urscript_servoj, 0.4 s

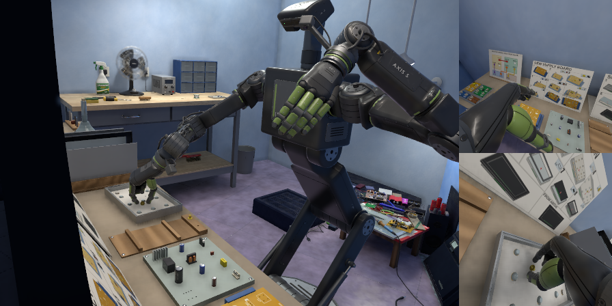R joints 52 24 -65 88 17 -96 70, 548 -167 31, -8 -20 -98, 92 -39 0, 10, tips 15 29 124, 15 65 126, 6 44 71, -10 40 64, -22 39 56. L joints 65 77 -25 126 72 -93 91, 438 329 388, 35 -42 -84, -76 -65 1, 96, tips 15 12 123, 21 -106 124, 4 -106 125, -13 -107 122, -28 -104 102. Torso joints 409. Base. Camera 919 828 513, -55 -78 -29, -82 56 5
servoj([0.9103, 0.4233, -1.1402, 1.5423, 0.2919, -1.6784, 1.2237]) # right
rq_move(229) # right
set_thumb([0.015, 0.029, 0.124]) # right
set_index([0.015, 0.065, 0.126]) # right
set_middle([0.006, 0.044, 0.071]) # right
set_ring([-0.010, 0.040, 0.064]) # right
set_little([-0.022, 0.039, 0.056]) # right
servoj([1.1316, 1.3365, -0.4415, 2.1936, 1.2650, -1.6295, 1.5906]) # left
rq_move(0) # left
set_thumb([0.015, 0.012, 0.123]) # left
set_index([0.021, -0.106, 0.124]) # left
set_middle([0.004, -0.106, 0.125]) # left
set_ring([-0.013, -0.107, 0.122]) # left
set_little([-0.028, -0.104, 0.102]) # left
set_torso([0.409])
set_base([0.000, 0.000, 0.0000])

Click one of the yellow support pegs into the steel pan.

servoj([0.9122, 0.4243, -1.1385, 1.5472, 0.2938, -1.6839, 1.2226]) # right
rq_move(231) # right
set_thumb([0.015, 0.030, 0.124]) # right
set_index([0.015, 0.064, 0.125]) # right
set_middle([0.006, 0.044, 0.074]) # right
set_ring([-0.010, 0.040, 0.066]) # right
set_little([-0.021, 0.039, 0.059]) # right
set_base([0.000, 0.000, 0.0002])
